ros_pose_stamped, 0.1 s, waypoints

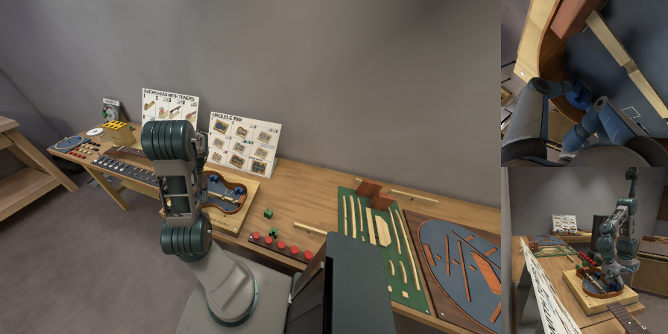R 362 -240 49, 0 40 -92, -100 -1 -1, 37, tips 0 -41 158, -24 0 99, 0 15 158, -126 0 136. Base. Head -69 43. Camera -31 85 694, 26 -68 -68, -94 -35 0
pose: {position: {x: 0.3619, y: -0.2401, z: 0.0490}, orientation: {x: -0.697, y: 0.688, z: 0.142, w: 0.144}}
gripper: {position: 0.0373}
thumb: {thumb_x: 0.0000, thumb_y: -0.0410, thumb_z: 0.1578}
index: {index_x: -0.0236, index_y: 0.0000, index_z: 0.0986}
middle: {middle_x: 0.0000, middle_y: 0.0153, middle_z: 0.1585}
ring: {ring_x: -0.1260, ring_y: 0.0000, ring_z: 0.1357}
base: {forward: 0.0000, left: 0.0000, turn_left: 0.000}
head: {pan: -1.210, tilt: 0.752}

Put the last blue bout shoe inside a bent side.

pose: {position: {x: 0.3612, y: -0.2377, z: 0.0478}, orientation: {x: -0.699, y: 0.684, z: 0.147, w: 0.145}}
gripper: {position: 0.0233}
thumb: {thumb_x: 0.0000, thumb_y: -0.0340, thumb_z: 0.1562}
index: {index_x: -0.0235, index_y: 0.0000, index_z: 0.0993}
middle: {middle_x: 0.0000, middle_y: 0.0052, middle_z: 0.1538}
base: {forward: 0.0000, left: 0.0000, turn_left: 0.001}
head: {pan: -1.209, tilt: 0.752}
